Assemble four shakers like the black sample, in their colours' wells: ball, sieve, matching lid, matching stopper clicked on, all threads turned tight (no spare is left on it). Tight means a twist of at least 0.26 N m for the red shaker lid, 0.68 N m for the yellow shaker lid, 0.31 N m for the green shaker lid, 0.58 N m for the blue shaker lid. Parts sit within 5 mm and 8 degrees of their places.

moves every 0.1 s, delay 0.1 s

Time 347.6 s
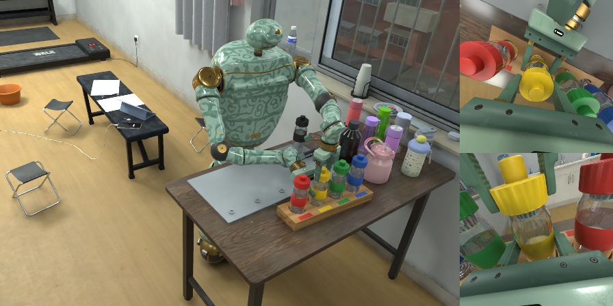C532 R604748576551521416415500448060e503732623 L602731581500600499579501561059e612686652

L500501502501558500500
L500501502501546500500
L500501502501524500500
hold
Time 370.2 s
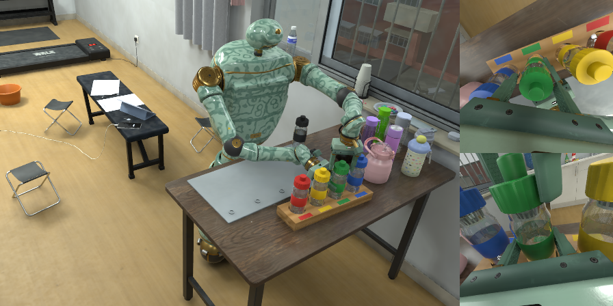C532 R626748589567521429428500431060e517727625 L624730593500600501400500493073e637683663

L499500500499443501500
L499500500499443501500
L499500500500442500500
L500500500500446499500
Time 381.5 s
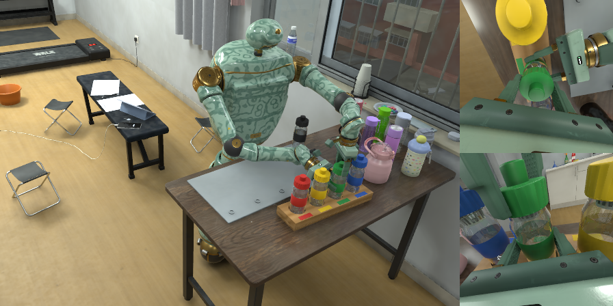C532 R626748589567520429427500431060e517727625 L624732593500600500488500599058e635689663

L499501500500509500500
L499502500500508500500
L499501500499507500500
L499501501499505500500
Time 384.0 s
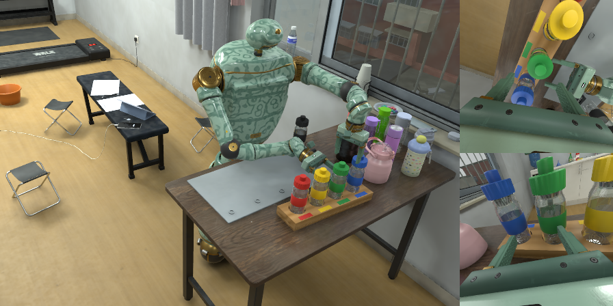C532 R625748608570521432430500428082e515733631 L628717596501600500423501564084e641676666

R522499514500496500500 L517489510500448501500
R512499508 L517489511500449500500
R504499504500499500500 L517489510500448500500
R500500500 L517491510500448500500
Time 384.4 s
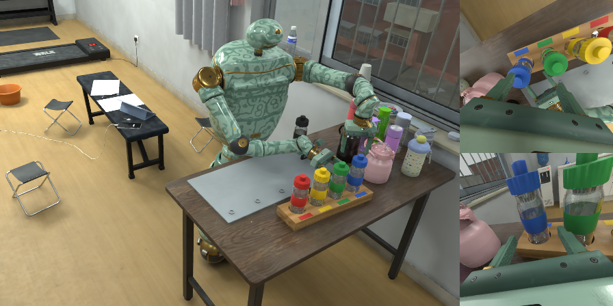C532 R635748614573520435434500425082e523731635 L636713601501600500400501494084e646668671

L517495511500448500500
L517502510500448500500
L514509508499449501500
L508515505499450500500
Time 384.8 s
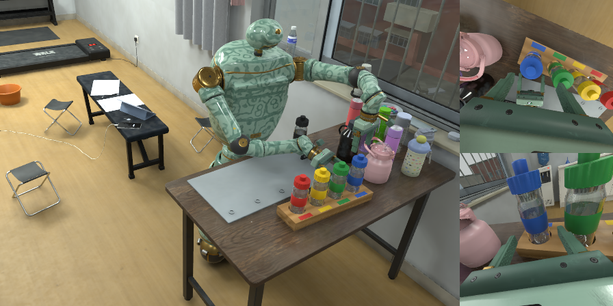C532 R635748613573521435434500425082e524731635 L643711605501600501431501428084e650663676

L504517504500454500500
L501511502500471500500
L500504501
hold
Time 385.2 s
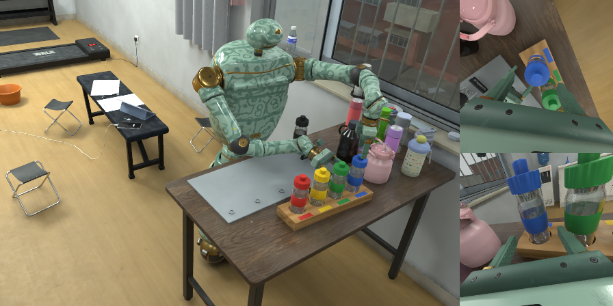C532 R635748613573521435434500425082e524731635 L645717606501600501485501401084e651662678

hold
R508499493 L500507499
R517499485 L501515499500500500500
R523499480 L501521499
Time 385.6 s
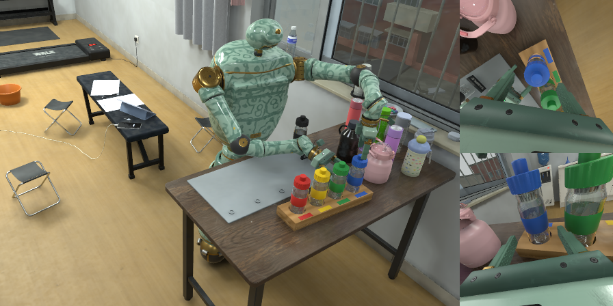C532 R636748612573520435434500425082e525730635 L645718606501600500486500401084e652663678

R523499479 L500522500
R520498482 L499518501
R516498486 L499513501
R509499492 L500507500
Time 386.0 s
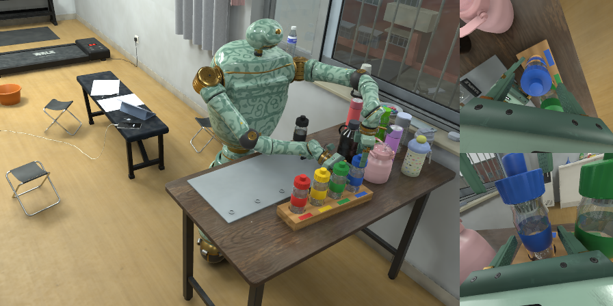C532 R645748604573520435434500425082e534723636 L645727606501600501486501401084e652667677

hold
hold
hold
L500499501
R500500500500500500460
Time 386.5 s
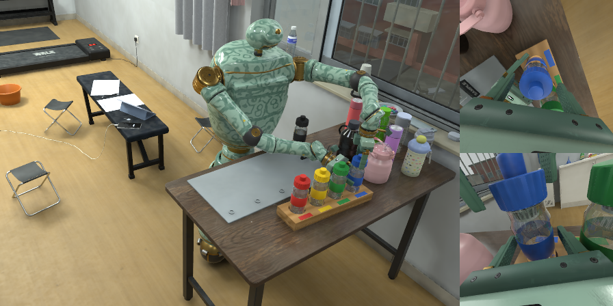C532 R647748602573520435434500425082e536721637 L645729606501600500486500401084e652669677

R500500500500500500460
R500499500500500500460
R499499500500500500490
R499499500500500500490
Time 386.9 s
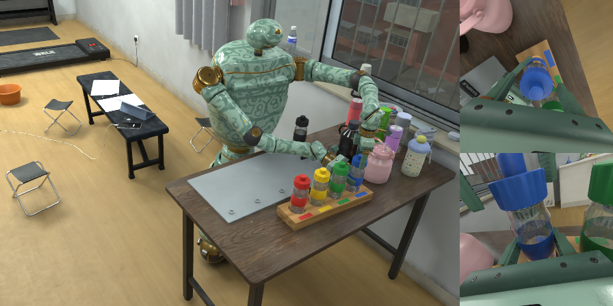C532 R648748602573521435434500425060e537721637 L646729606501600500486500401084e652668678

R499499501500500500490
R500499501
hold
hold
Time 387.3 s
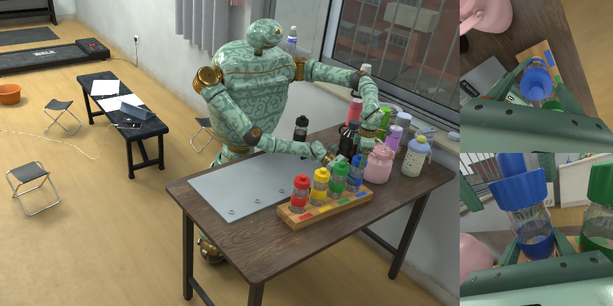C532 R648748602573521435434500425060e536721637 L646729606501600500486500401084e652668678

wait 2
L499499501500500500460
L499499501500500500460
L500499500500500500460
L500500500500500500490
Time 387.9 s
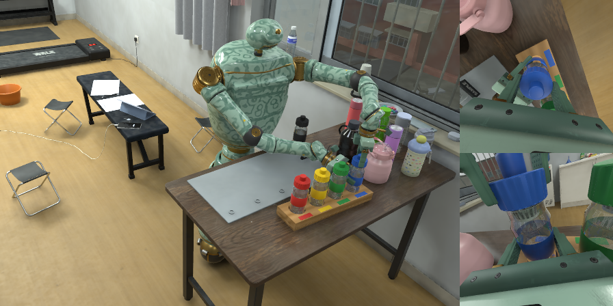C532 R648748602573521435434500425060e537721637 L645729606500600500486500401059e652668678

L500500500500500500490
L500501501500500500490
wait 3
L500502500
L500502501500512500500
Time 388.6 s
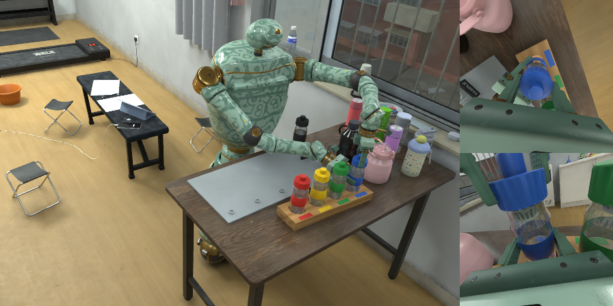C532 R648748602573521435434500425060e537720638 L645729606500600500486501401059e652669677

L500501501500534500500
L500501501500552500500
L500501501500557500500
L500501501500558499500
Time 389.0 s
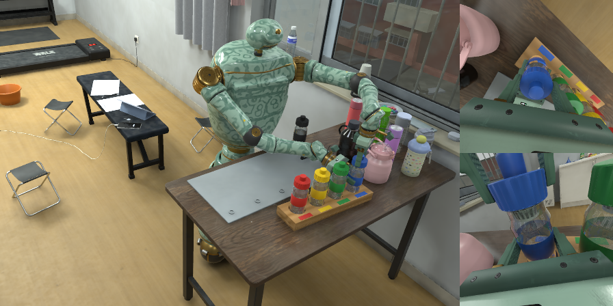C532 R648748602573521435434499425060e537720638 L645729606500600500439500421059e653671678

L500501501501558499500
L500501501501558500500
L500501501501558500500
L500501501501558499500
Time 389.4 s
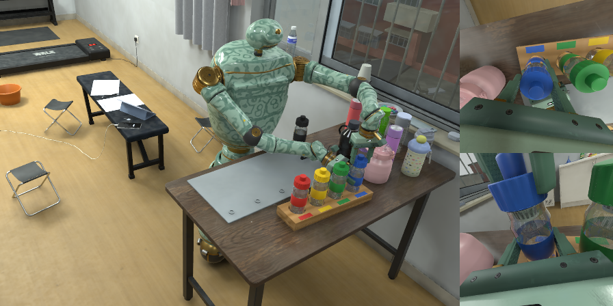C532 R648748602573521435434500425060e537720638 L645729606500600500400500492059e653676678

L500502501501558499500
L500501501501559499500
L501501502500558499500
L501501501500557499500
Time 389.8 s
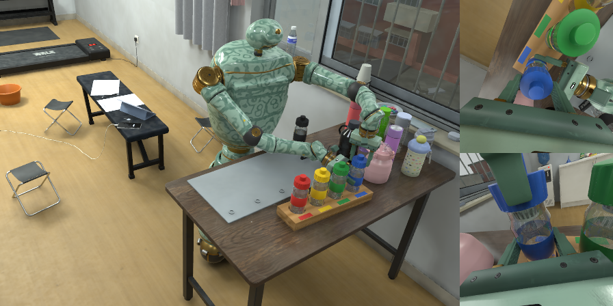C532 R648748602573521435434500425060e537720638 L645729606500600500427500568059e652681677

L501501501501558499500
L500501501501558499500
L500501501500558499500
L501501501500558499500
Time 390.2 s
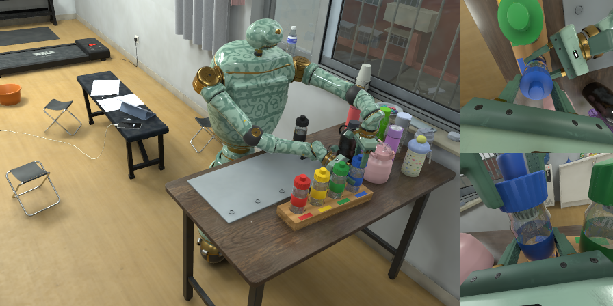C532 R648748602573521435434500425060e537720638 L645729606500600500501500600059e651685677

L501501501500558499500
L501501501500557499500
L500501501500558499500
L500500501500558500500
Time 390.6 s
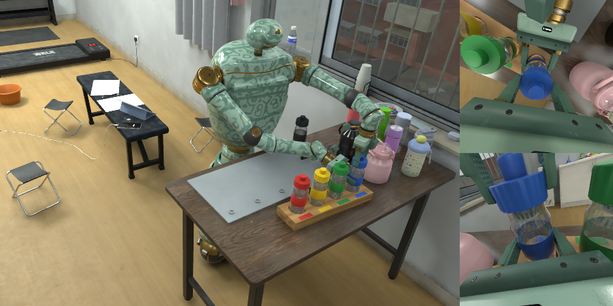C532 R648748602573521435434500425060e537720638 L645729606500600500574500567059e650690676

L500500501500558500500
L500501501500545500500
L500501500500523499500
hold
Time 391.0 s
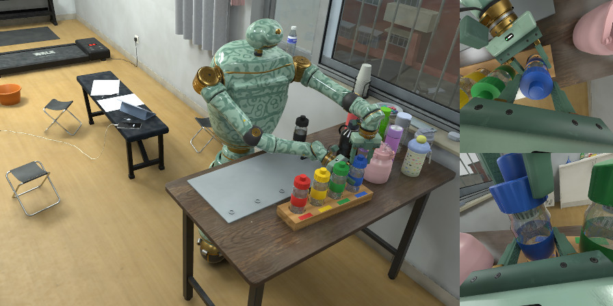C532 R648748602573521435434499425060e537721638 L645729606500600500600500502059e648694675

L500500501500501500500
L500500501
hold
L500500500501499500514
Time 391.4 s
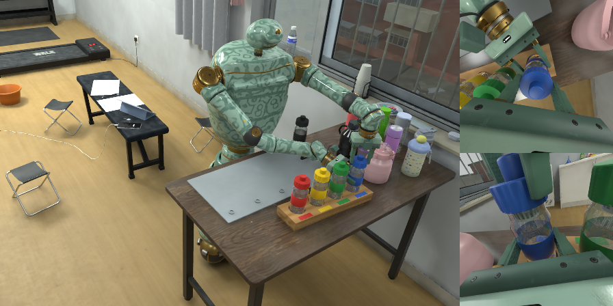C532 R648748602573521435434499425060e537721638 L645729606500600500600500500059e648694675

hold
L500500501500500500500
L499499501
L499499501500488499500
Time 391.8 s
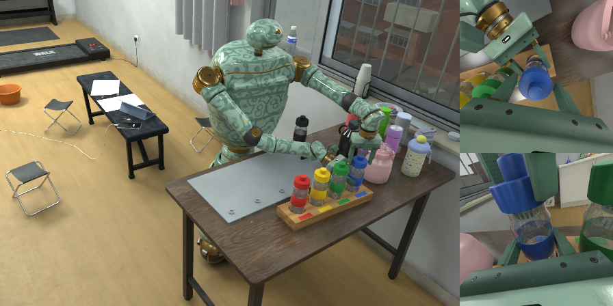C532 R648748602573521435434500425060e537721637 L646729606500600500600500500073e648694675

L499500500500465500500
L500500500500448500500
L500499500500443500500
L499499501500443500500
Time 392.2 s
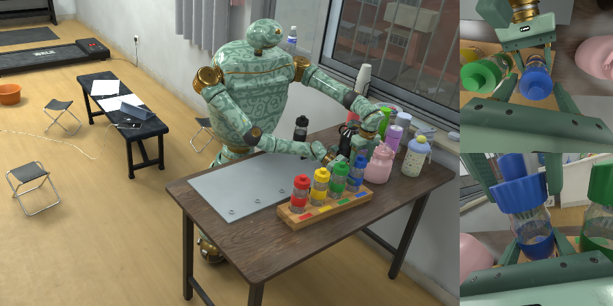C532 R648748602573521435434500425060e537721637 L646730606500600501586499550073e649692676

L499499501500442500500
L500500501500441500500
L500500500500442500500
L499499500500443501500
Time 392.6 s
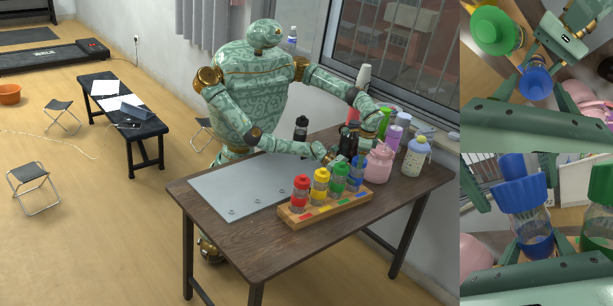C532 R648748602573521435434500425060e537721637 L645730606500600501521499598073e651687676

L499499500500443501500
L500499500500442500500
L500500500500442500500
L499500501500442500500
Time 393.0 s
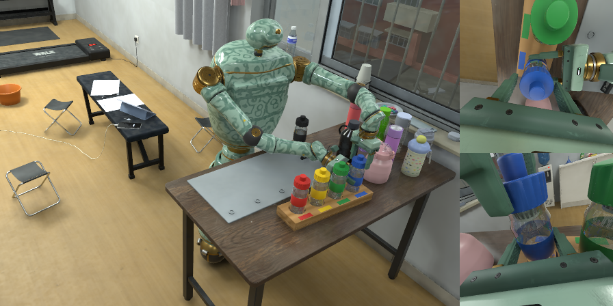C532 R648748602573521435434500425060e537721637 L645730606500600500442500581073e652683677

L499500501500442500500
L500499500500443500500
L500499500499443501500
L500500501499442501500
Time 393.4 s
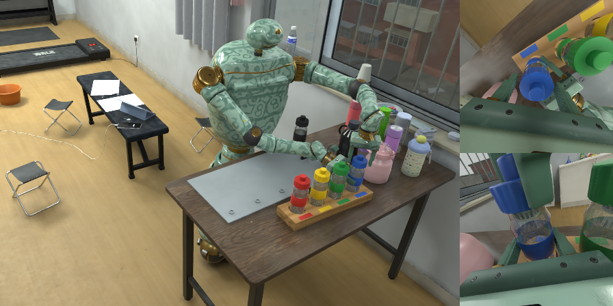C532 R648748602573521435434500425060e537721637 L645730606500600500401500512073e653678678

L500499501500443501500
L499499500500442500500
L499499500500442500500
L499500500500443501500
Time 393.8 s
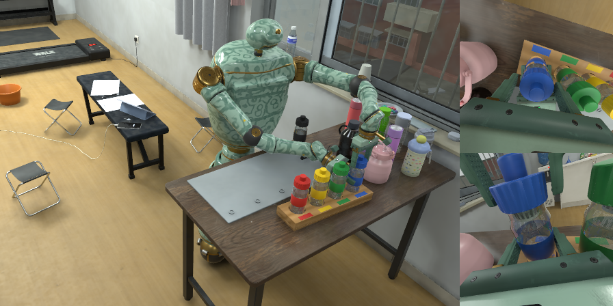C532 R648748602573521435434500425060e537721637 L645731606500600499425500434073e653674678

L500500501500442501500
L500500501500455500500
L500499501500477500500
L499499500
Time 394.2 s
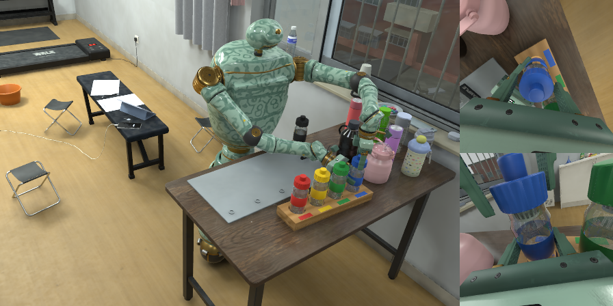C532 R648748602573521435434500425060e537721637 L645731606500600500485500401073e653670678

L499499500500499500500
hold
hold
L500499501500501500460
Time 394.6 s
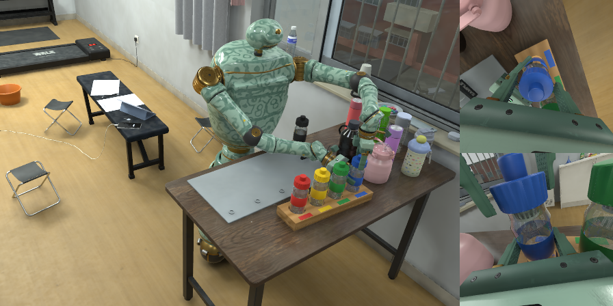C532 R648748602573521435434500425060e537721637 L645731606500600500488500401073e652670678

L500499501500501500460
L500500501500500500460
L500500500500500500490
L500500500500500500490
L499501500500500500490
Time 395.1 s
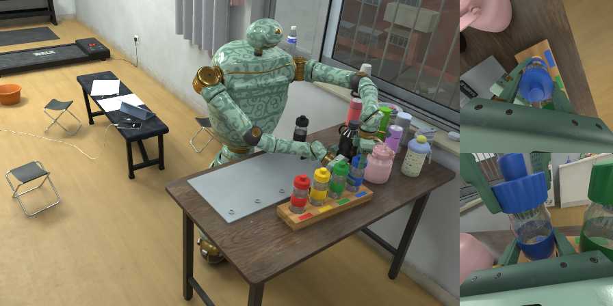C532 R648748602573521435434500425060e537721637 L645731606500600500487500401059e652670678

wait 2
L500501501500512500500
L500501501500534500500
L500501501500552500500
L500501501500558500500
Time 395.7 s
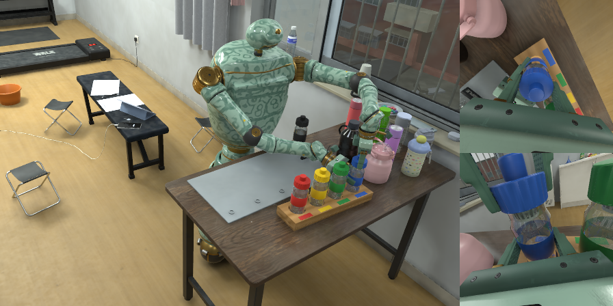C532 R648748602573521435434500425060e537721638 L645731606500600500467500406059e653671678

L499501501500559500500
L499501501500559499500
L500501501501559499500
L500501501501558499500
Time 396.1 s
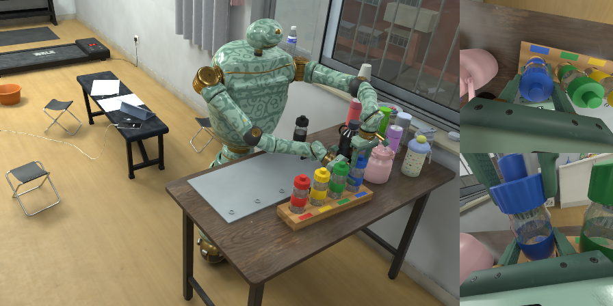C532 R648748602573521435434500425060e537721638 L645731606500600499408500461059e653676678

L500501501500558499500
L500500501500559499500
L500501501500559499500
L500501501500558499500
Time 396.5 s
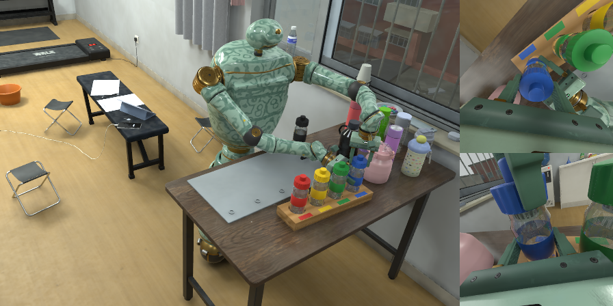C532 R648748602573520435434500425060e537721638 L645731606500600500409500542059e653681678

L500501501500558499500
L500501501500558499500
L500501500500558499500
L500501501499558499500
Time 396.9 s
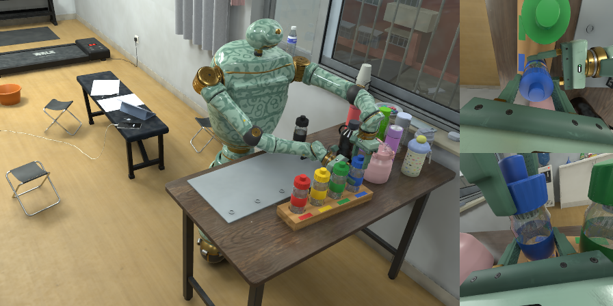C532 R648748602573521435434499425060e537721638 L645731606499600500470500595059e652685677

L500501501499557500500
L500501501499557500500
L500500500499558500500
L500501500499559500500
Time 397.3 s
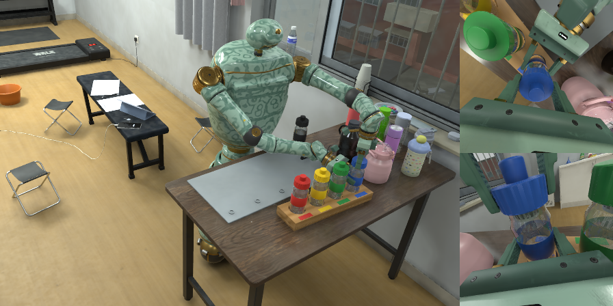C532 R648748602573521435434499425060e537720638 L645731606500600500549500587059e650689676

L500501500499558500500
L499500500499558500500
L499500500499546500500
L499500500499524500500
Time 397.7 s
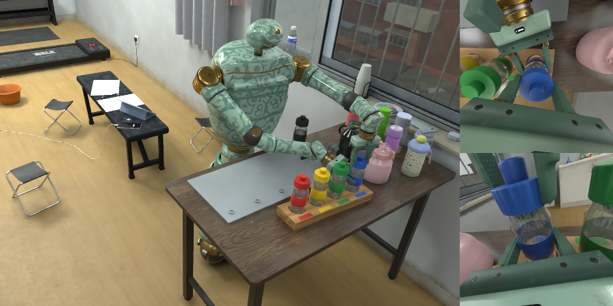C532 R648748602573521435434499425060e537720638 L645731606500600500598500522059e649693675

hold
hold
L500500500500499501514
hold
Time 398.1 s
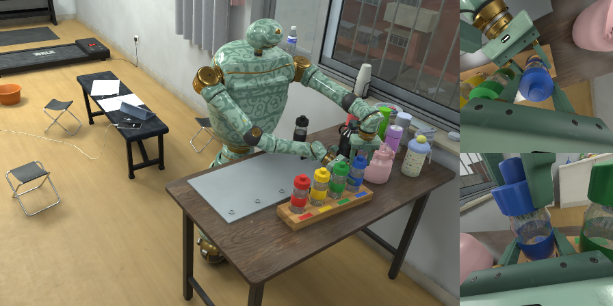C532 R648748602573521435434499425060e537721638 L645731606501600500600499501059e648695675

L499500501
L499500501
hold
hold
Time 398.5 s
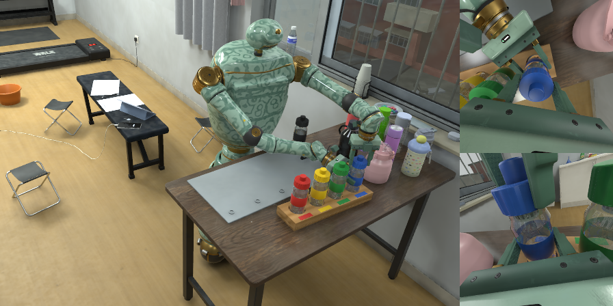C532 R648748602573521435434499425060e537721637 L645731606500600500600500501073e648695675

L499499500500496500500
L499499500500477500500
L500499500500456500500
L500499501500445500500
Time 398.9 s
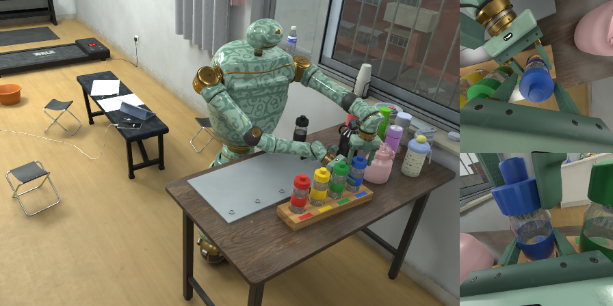C532 R648748602573521435434500425060e537721637 L645731606500600500599500514073e648694675

L500499501500443500500
L500499501500442500500
L500499500500442500500
L499499500500443500500
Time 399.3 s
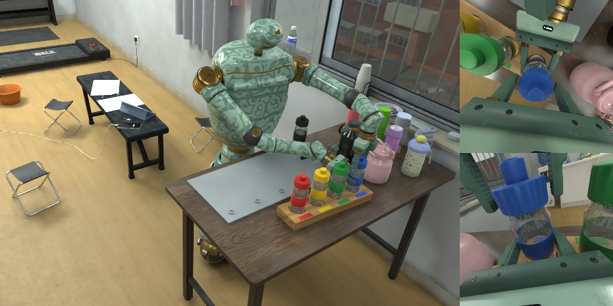C532 R648748602573521435434500425060e537721637 L645731606500600500558500581073e650690676

L499498501500443500500
L500499501500442500500
L500499501500442500500
L500499500500442501500
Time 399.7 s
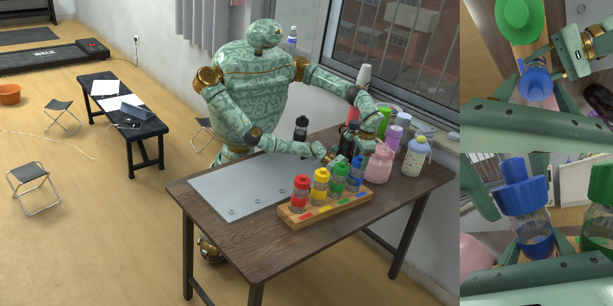C532 R648748602573521435434500425060e537721637 L645731606500600500479500598073e652685677

L499499500499443501500
L500499500500442500500
L500499501500442500500
L499499500500443500500
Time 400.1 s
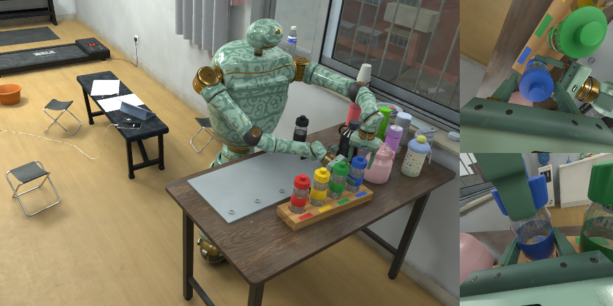C532 R648748602573521435434500425060e537721637 L645732606500600500413500550073e653681678

L499499501500442500500
L499499501500442501500
L500499501499443501500
L500499500500443500500
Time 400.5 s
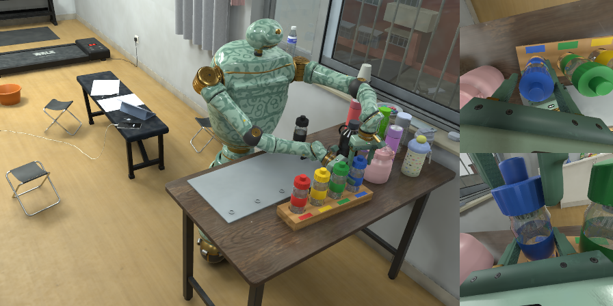C532 R648748602573521435434500425060e537721637 L645731606500600500405500470073e653676678

L500499500500443500500
L499499500500442501500
L500499501499446501500
L500498501499465500500
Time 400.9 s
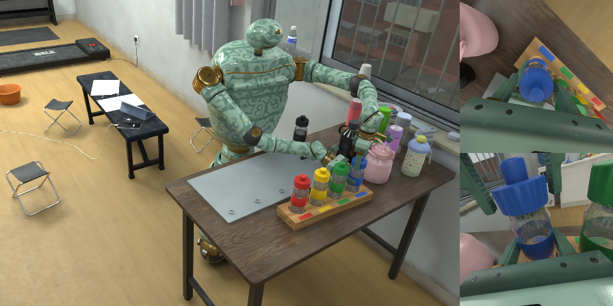C532 R648748602573521435434500425060e537721637 L645732606500600500458500409073e653672678

hold
hold
hold
L499500500500500500460
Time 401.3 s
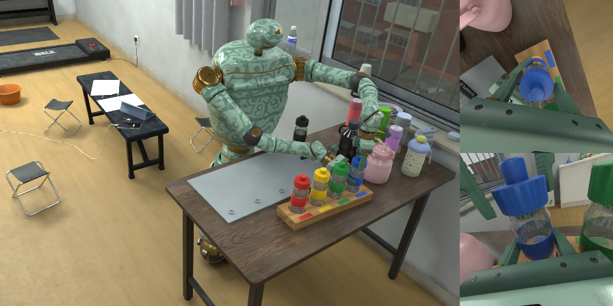C532 R648748602573521435434500425060e537721637 L645731606500600500487500401073e653670678

L499500500500500500460
L499500500500500500460
L500500501500500500490
L500500501500500500490
L500501501500500500490
hold
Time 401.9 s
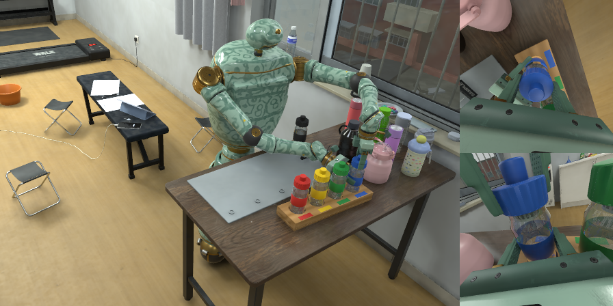C532 R648748602573521435434500425060e537721637 L645731606500600500488500401059e653671678

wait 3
L499501500500511500500
L499501500500530500500
L500501501500544500500
L500501501500549500500
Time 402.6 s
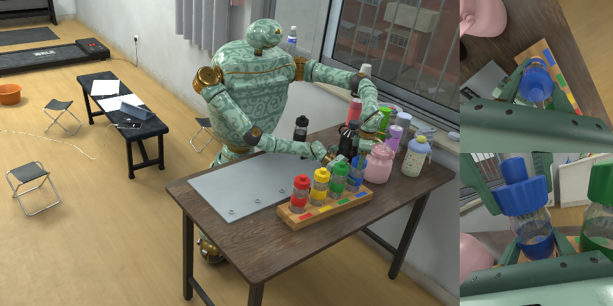C532 R648748602573521435434500425060e537721638 L645731606500600500461500408059e653673678

L500501501500550500500
L499501501501551499500
L499501501501550499500
L500501501500550499500
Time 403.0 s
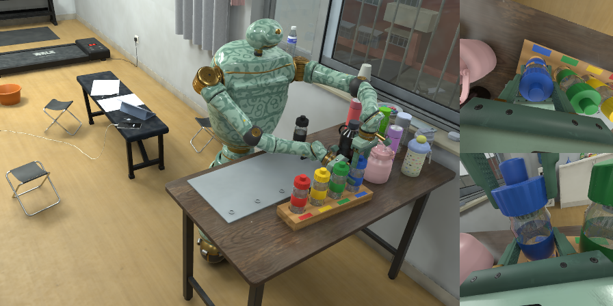C532 R648748602573521435434500425060e537721638 L645732606500600500415499447059e653676678

L500501501500550500500
L500502501500550499500
L500501501500551499500
L500501501500550499500
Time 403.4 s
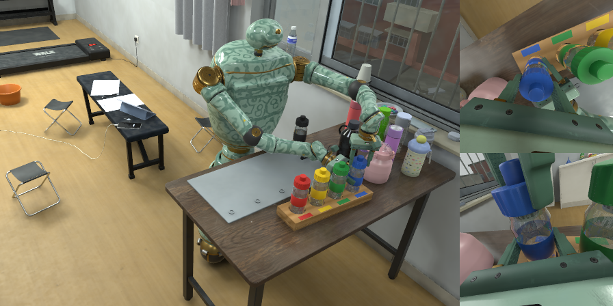C532 R648748602573521435434499425060e537721638 L645732606499600500401500516059e653680678

L501501501500545499500
L500501501500537499500
L500501501500529499500
L501501501500521499500
